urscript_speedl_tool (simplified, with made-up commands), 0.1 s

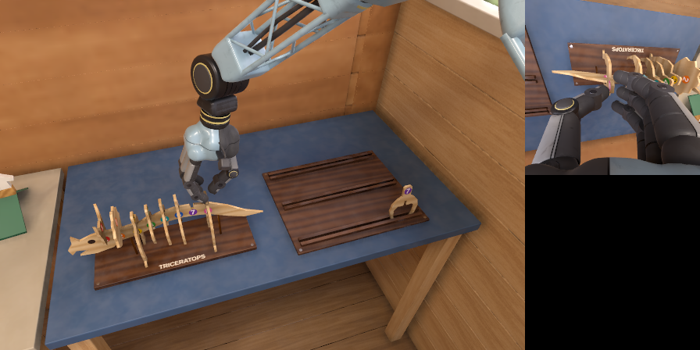R -134 590 600, -20 98 -6, -94 -21 -29, 11, tips 0 -17 175, 30 10 176, 0 17 178, -30 9 176. Camera 778, 0 68 73, 100 1 0

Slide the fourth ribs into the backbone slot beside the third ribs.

speedl(in_tool([0.018, -0.122, -0.069, 0.04, -0.05, 0.44]), a=5)
rq_move(209)
set_thumb([0.000, 0.000, 0.000])
set_index([0.000, 0.018, 0.006])
set_middle([0.000, 0.000, 0.000])
set_ring([0.000, 0.018, 0.006])
